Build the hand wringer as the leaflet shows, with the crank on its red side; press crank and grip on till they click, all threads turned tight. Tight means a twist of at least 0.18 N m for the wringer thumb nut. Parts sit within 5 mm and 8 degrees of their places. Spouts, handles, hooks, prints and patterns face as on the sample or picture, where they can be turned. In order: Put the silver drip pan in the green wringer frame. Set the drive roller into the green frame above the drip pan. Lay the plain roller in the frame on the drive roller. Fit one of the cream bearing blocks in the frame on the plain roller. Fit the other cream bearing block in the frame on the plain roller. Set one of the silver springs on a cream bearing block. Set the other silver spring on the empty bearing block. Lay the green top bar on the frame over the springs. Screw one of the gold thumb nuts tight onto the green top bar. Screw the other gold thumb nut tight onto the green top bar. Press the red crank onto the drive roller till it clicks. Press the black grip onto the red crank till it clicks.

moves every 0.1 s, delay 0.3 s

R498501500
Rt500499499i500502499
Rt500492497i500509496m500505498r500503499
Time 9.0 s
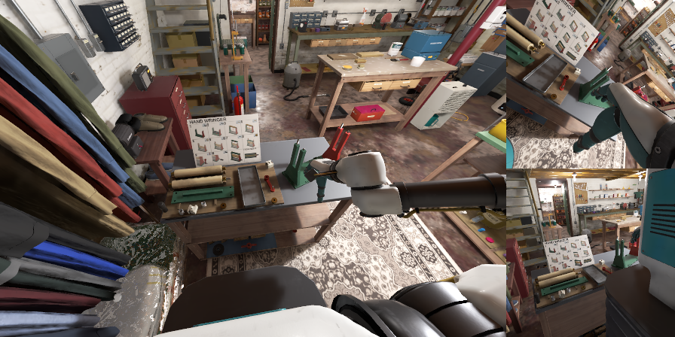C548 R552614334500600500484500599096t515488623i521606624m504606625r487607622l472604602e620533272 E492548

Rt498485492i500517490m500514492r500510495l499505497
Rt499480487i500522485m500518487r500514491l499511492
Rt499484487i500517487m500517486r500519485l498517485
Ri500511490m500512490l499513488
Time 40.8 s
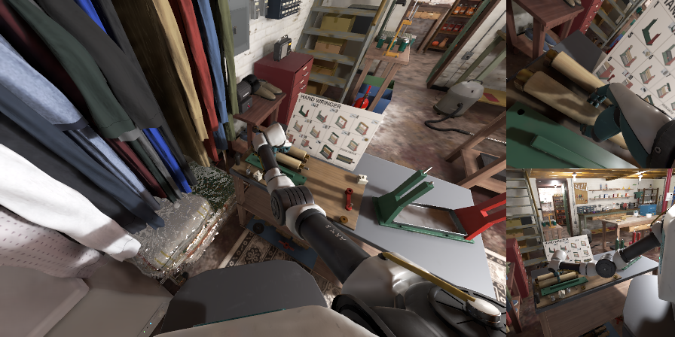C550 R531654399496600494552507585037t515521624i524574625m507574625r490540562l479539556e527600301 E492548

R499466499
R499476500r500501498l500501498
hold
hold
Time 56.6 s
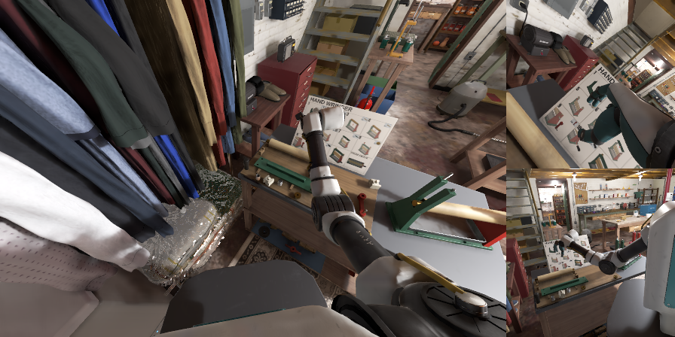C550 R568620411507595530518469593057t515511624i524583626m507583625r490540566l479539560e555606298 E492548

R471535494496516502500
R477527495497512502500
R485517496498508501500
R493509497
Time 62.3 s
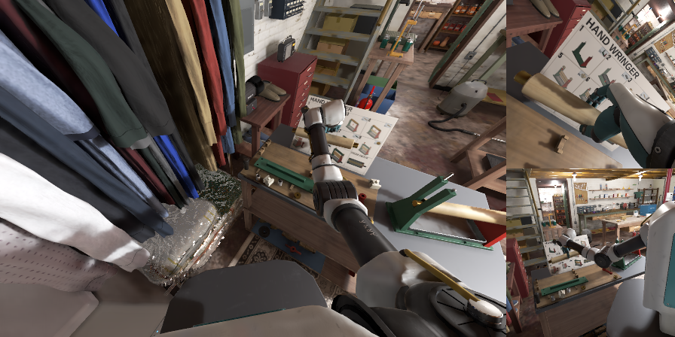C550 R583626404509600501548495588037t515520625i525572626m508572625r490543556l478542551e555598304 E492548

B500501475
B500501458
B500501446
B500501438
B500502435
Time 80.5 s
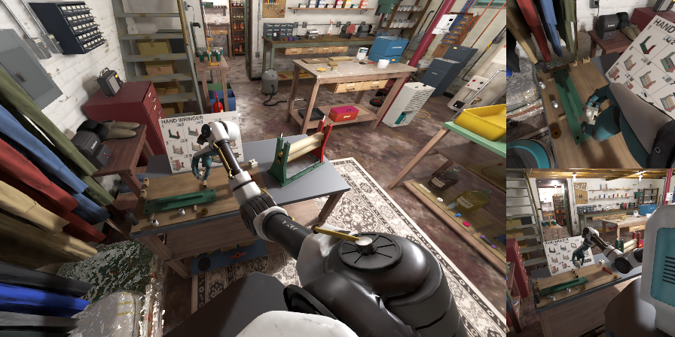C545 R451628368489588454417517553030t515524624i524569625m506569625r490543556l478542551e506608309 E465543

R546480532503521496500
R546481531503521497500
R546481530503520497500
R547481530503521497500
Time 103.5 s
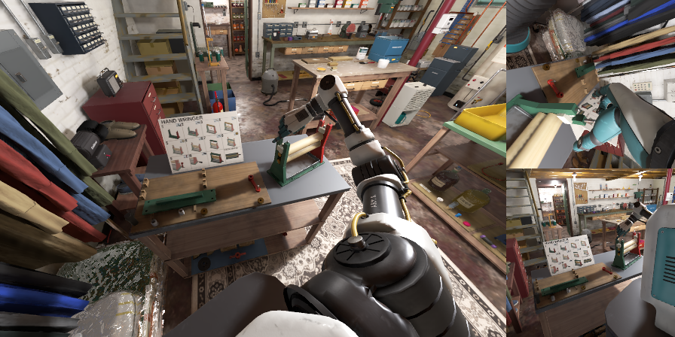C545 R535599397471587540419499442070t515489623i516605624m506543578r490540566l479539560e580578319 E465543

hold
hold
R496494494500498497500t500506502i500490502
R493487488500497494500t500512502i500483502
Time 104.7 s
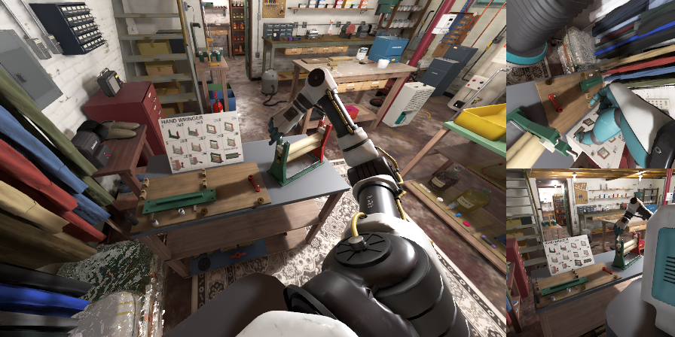C545 R523594383476591535430508430040t515507625i515580626m506543574r490540566l479539560e577581321 E465543

R448523483498499504500t500505500
R447522484498503504500t500503499i500492499l500500499
R446521486498506503500t500504500i500499500l501500500
R445520487498508502500t500508498i500493498r500500499l500500499
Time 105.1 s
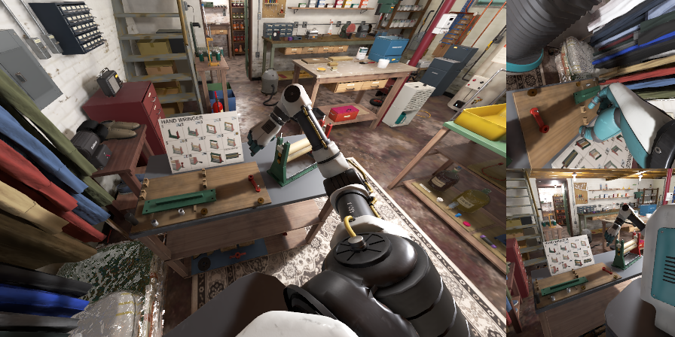C545 R503603374470591528436502423024t515518625i515571626m506543574r490540566l479539560e564593321 E465543

R445520487498509502500t500503500i500503500r499500500l500500501
R445519487498510501500
R446522486496509499500r500500501
R448524484494507497500
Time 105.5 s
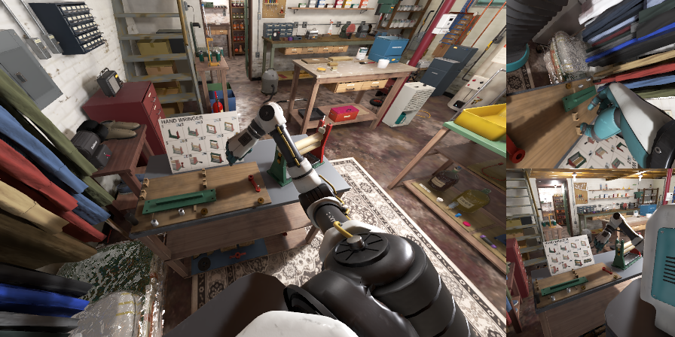C545 R483611368468591527431497428016t515524624i516566625m506543574r490540566l479539559e547606317 E465543

R451527482492503496500
R453529481491499494500
R454530480491496493500
R455531478491495492500
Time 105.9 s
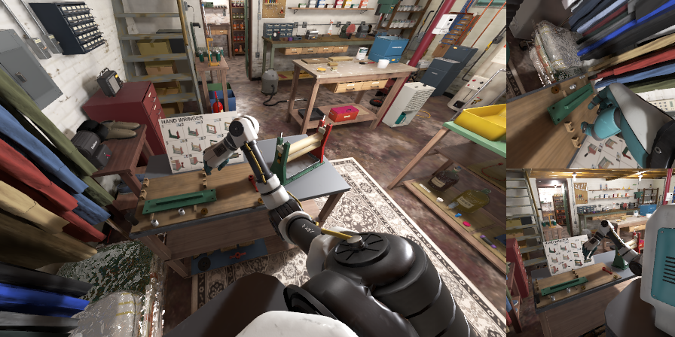C545 R465618363471592526424494436016t515525624i516569625m506543574r490540566l478539560e524615308 E465543

R456532477491495492500
R458533477492495491500
R462534479494495489500
R466533481495496488500
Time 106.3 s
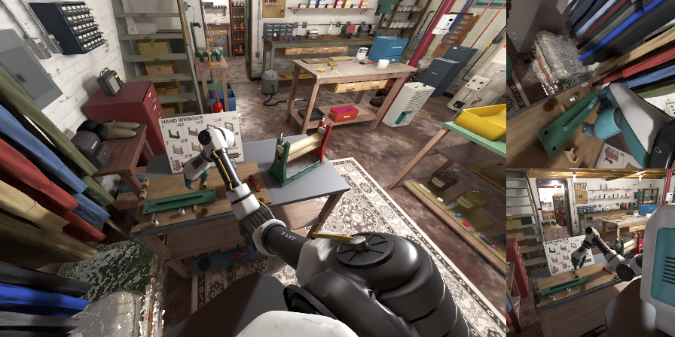C545 R447629354478597514424493435017t515525624i516569625m506543574r490540566l478539560e503614301 E465543

R475527485497497490500
R483519489499498493500
R491510495
R496505499500500499500
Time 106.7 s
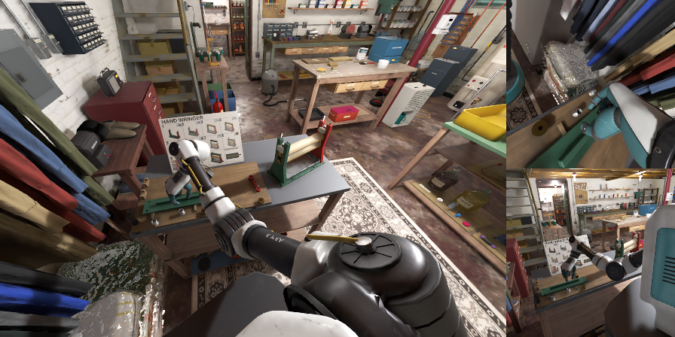C545 R431644344494600502428497430017t515525624i516569625m506543574r490540566l478539560e489607297 E465543

hold
hold
hold
hold
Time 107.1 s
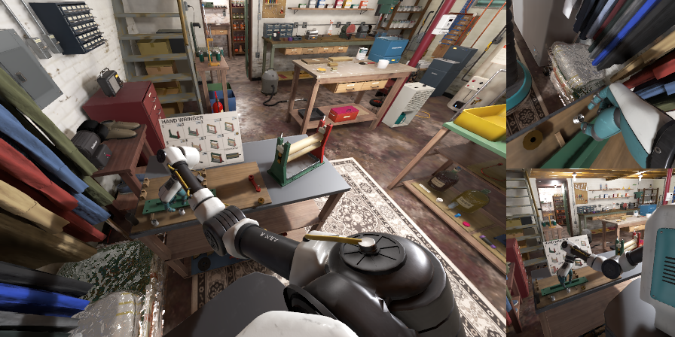C545 R427648341500600501430501429017t515525624i516569625m506543574r490540566l478539560e485604296 E465543

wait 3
R498502501
hold
hold
R499502501
hold
hold
R499508500
R499515500
R499520500
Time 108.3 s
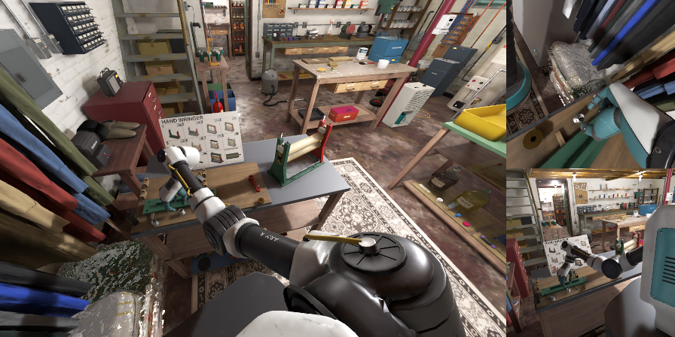C545 R427649341500600501430500429017t515525624i516569625m506543574r490540566l478539560e485604296 E465543

R498519501
R498516501
R499512501
R499508501
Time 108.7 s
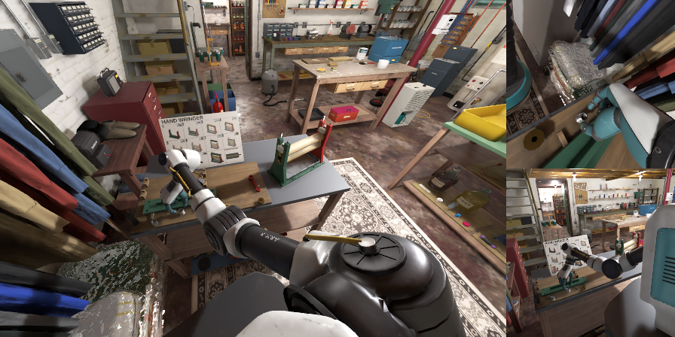C545 R427653341500600501430500429017t515525624i516569625m506543574r490540566l478539560e485604296 E465543

hold
hold
hold
Rt500506500i499496500
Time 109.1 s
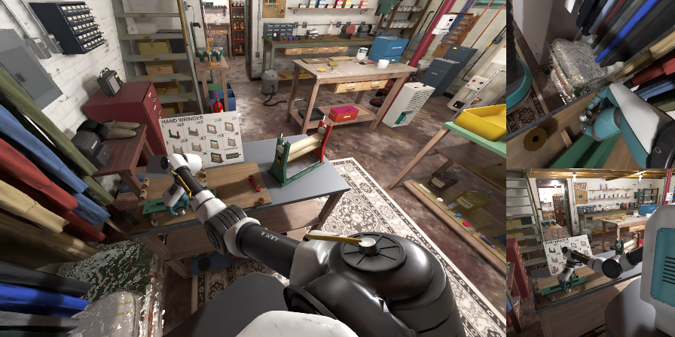C545 R427657341500600501430500429017t515525624i516569625m506543574r490540566l478539560e485604297 E465543

hold
Rt500505500i500495500
Rt500504500i500495500
Rt500504500i501495500
Rt500502500i500499500
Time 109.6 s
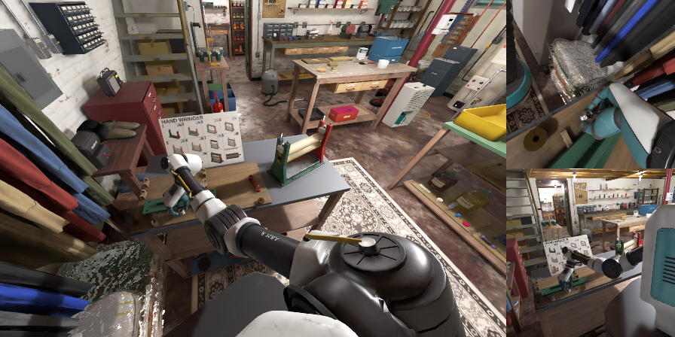C545 R427657341500600501430500429013t515527624i515568625m506543574r490540566l478539560e485604297 E465543

Rt500504499i500496499r500500499l501500499
Rt501508497i501491497m500500497r500500497l501500497
Rt501511496i502488496
Rm500500497r500500497l501500497
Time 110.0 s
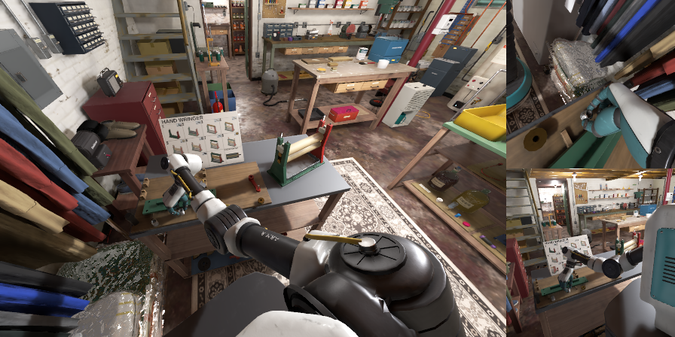C545 R427657341500600501430500429007t515531625i516564626m506543574r490540566l478539560e485604297 E465543

R498500500t501511497m500500497r500500497l501500497
R498496500i501489497m500500497r500500497
R498489500m500500497r500500497l500500498
R499481501m500500497r500500497l500500498
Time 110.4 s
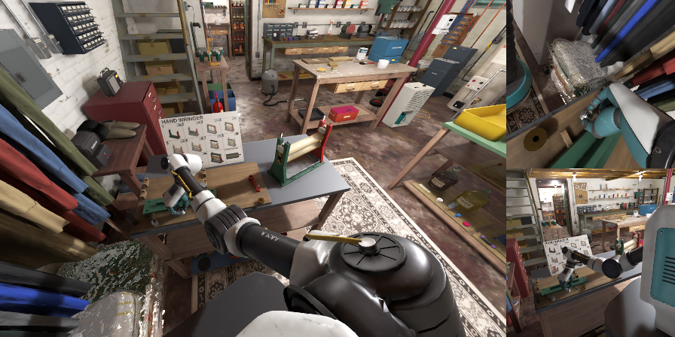C545 R427657341500600501430500429006t515532624i516562625m506543571r490540563l479539557e485604297 E465543

R499478501
R498479500m500500497r500501498l500501498
R498486500
R498494500499500500500
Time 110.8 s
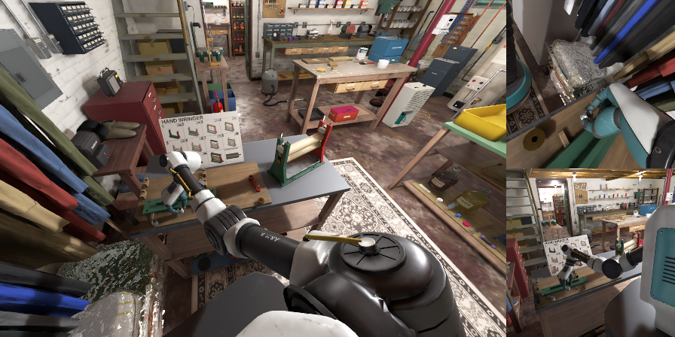C545 R427653341500600501430500429006t515532624i515562625m506544567r490540560l479539554e485604296 E465543

Rm500501498r499501499l500501499
hold
hold
Rr500501499l500501499
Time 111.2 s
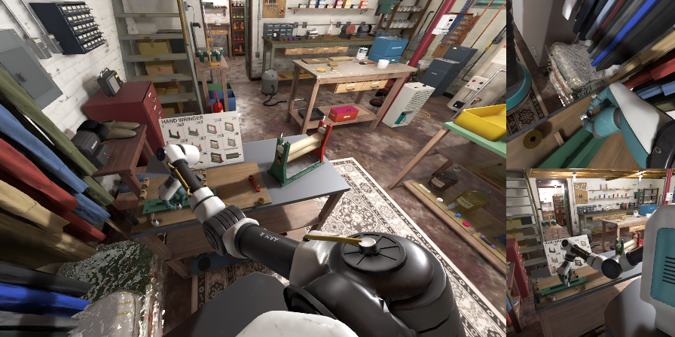C545 R427646341500600501430500429006t515532624i515562625m506544565r490541558l479540552e485603296 E465543

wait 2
R500497506501505499500
R501492511503509498500
R502488516504513498500
R502487517505515497500
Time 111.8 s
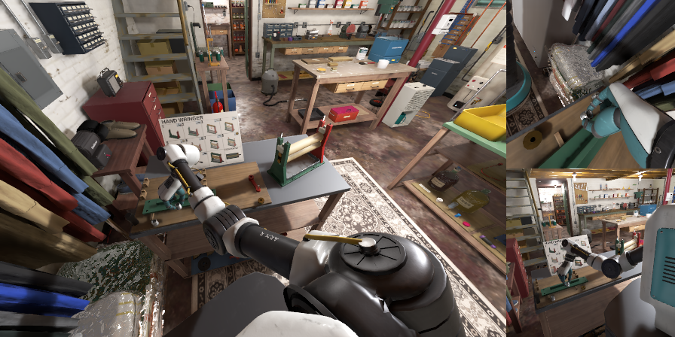C545 R427646341500600500429500429006t515532624i515562625m506545563r490542556l478542551e485603296 E465543

R502488516505515498500
R501491513504511498500
R500496508502506499500
hold
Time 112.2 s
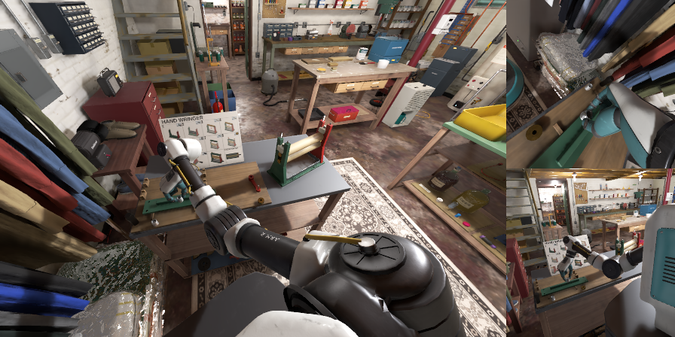C545 R428641347503600506418506444006t515532624i515562625m506545563r490542556l478542551e485604296 E465543

hold
hold
hold
R498501500 B497495495
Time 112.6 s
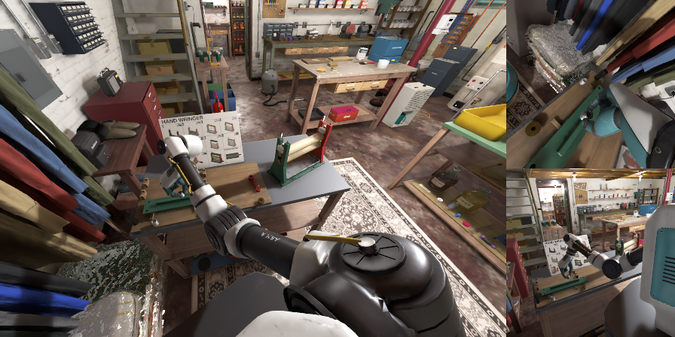C545 R429639350505600508414508450006t515532624i515562625m506545563r490542556l478542551e485604296 E465543

B490488487
B483480480
B477474474
B473470469
B472469467
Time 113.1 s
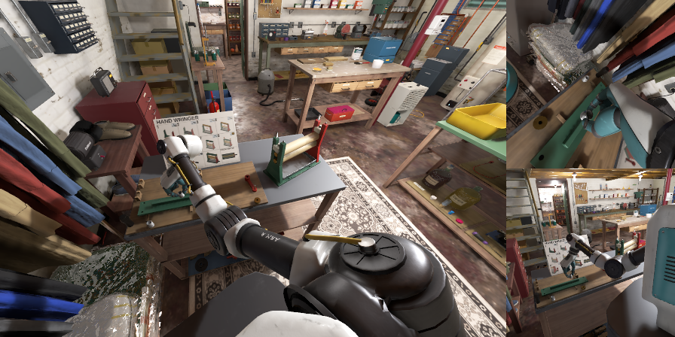C545 R429639350505600508414508450006t515532624i515562625m506545563r490542556l478542551e487604296 E465543

B473470468
B477473472
B481478477
B488486484
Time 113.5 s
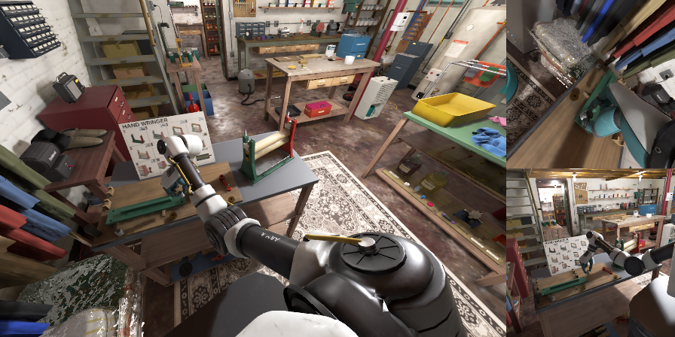C545 R429638350504600508414508450006t515532624i515562625m506545563r490542556l478542551e482604296 E465543

B495494493
hold
hold
hold
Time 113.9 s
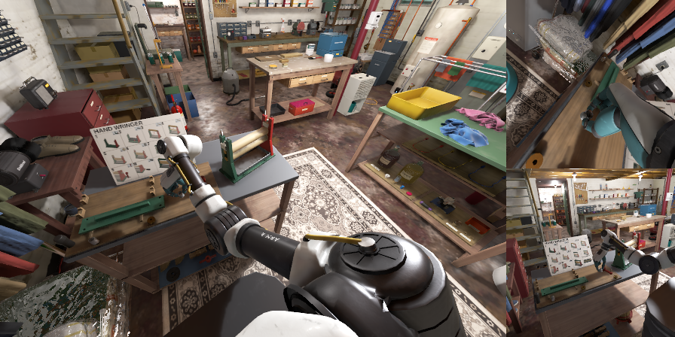C545 R428638350504600508414508450006t515532624i515562625m506545563r490542556l478542551e484604296 E465543

hold
hold
hold
hold
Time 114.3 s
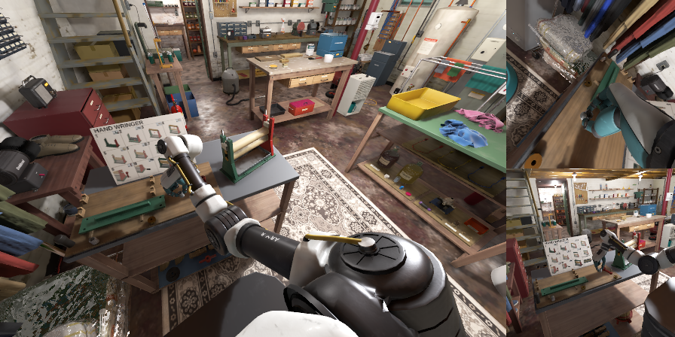C545 R429638350505600508414508450006t515532624i515562625m506545563r490542556l478542551e486604296 E465543

R502496503500505500500
R505490507500511500500
R508484510500517500500
R509481512500520501500
R509480512501521501500
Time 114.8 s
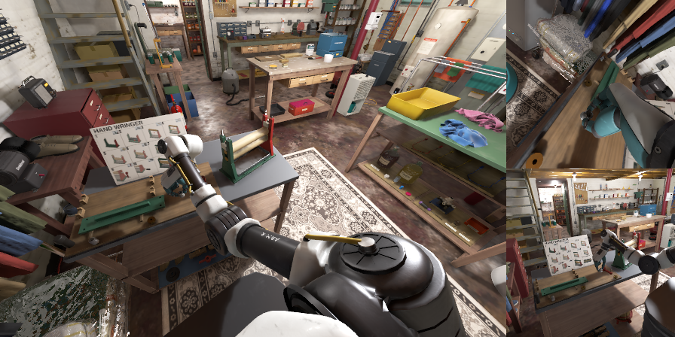C545 R429638350505600508413508451006t515532624i515562625m506545563r490542556l478542551e487604296 E465543

R510480512501521501500
R510480512500521500500
R510480513500521500500
R510480513500521500500
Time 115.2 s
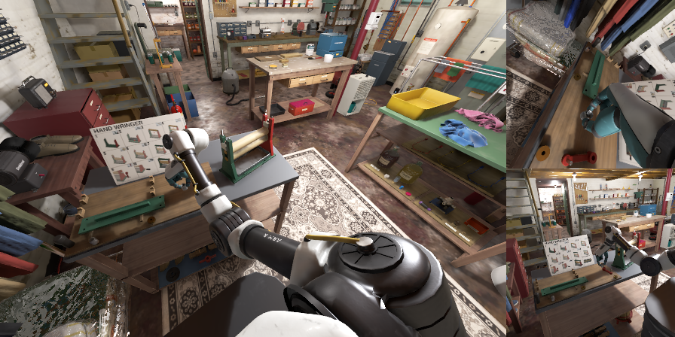C545 R433630355505600507403507476006t515532624i515562625m506545563r490542556l478542551e489607296 E465543

R510480513501521500500
R509480513501521500500
R509480512500521501500
R509480512500521501500
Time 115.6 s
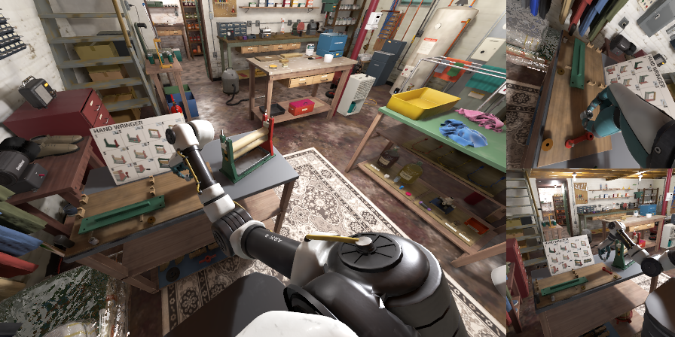C545 R437623360506600505400506501006t515532624i515562625m506545563r490542556l478542551e490607297 E465543

R510481513500521500500
R510481513501521500500
R510481513501521500500
R510480512501521500500
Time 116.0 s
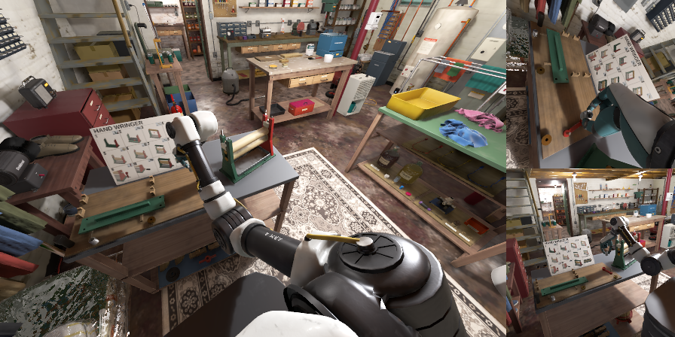C545 R442613365506600503406505533006t515532624i515562625m506545563r490542556l478542551e490606298 E465543

R509481512500521500500
R509481513500521501500
R510481513500521501500
R510482513500521500500
